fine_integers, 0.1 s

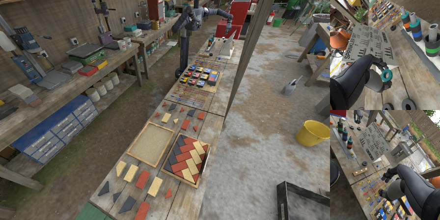R 371 -480 424, 0 1 -100, 71 71 0, 27, tips 15 26 124, 23 68 126, 7 68 125, -10 40 66, -21 39 59. L 461 308 174, 1 0 -100, -41 91 0, 33, tips 15 -21 124, 24 -70 125, 6 -70 125, -10 -42 56, -22 -42 51. Base. Camera 1362 -2132 959, -49 49 -72, 75 66 -5
37124,-48015,42355,-12003,-28969,-87,2709,1537,2580,12443,2336,6773,12555,668,6806,12519,-1008,3987,6555,-2138,3899,5938,46103,30831,17434,-6495,30648,26,3339,1479,-2142,12417,2413,-6972,12522,613,-6990,12532,-994,-4233,5581,-2178,-4175,5060,0,0,0

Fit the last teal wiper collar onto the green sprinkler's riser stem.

37143,-48032,42351,-12007,-28972,-89,2750,1530,2590,12443,2332,6768,12556,666,6811,12516,-1013,3993,6515,-2105,3899,5937,42411,28564,19624,-3942,31132,-94,1892,1603,-3694,12073,2281,-6138,12403,609,-6318,12263,-1007,-4259,5576,-2097,-4096,5102,0,0,-5
